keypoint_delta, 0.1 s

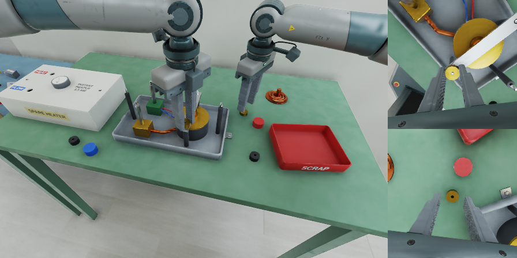R 175 410 498, 0 100 0, -69 0 -73, 45. L -23 353 356, 0 100 0, 70 0 71, 26. Camera 1280, 0 73 68, 100 0 0

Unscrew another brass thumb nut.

R500500500500501500500501500 L501500500468500488527500513
